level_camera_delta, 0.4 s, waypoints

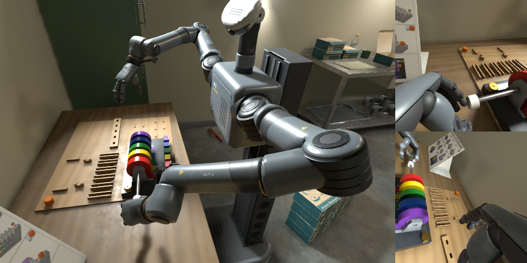R -291 433 910, 0 100 1, -58 1 -81, 95, tips 16 -9 123, 29 102 125, 6 103 124, -13 40 66. L -159 584 442, 5 77 64, 96 -21 17, 24, tips 17 -26 124, 25 -67 124, 6 -67 124, -13 -40 66. Base. Camera 673, 1 56 83, 100 -2 0

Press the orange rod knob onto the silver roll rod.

R501500501500500500499t500500500i500500500m500500500r500500500 L493502557532493502501t500500500i500500500m500500500r500500500 B500500500
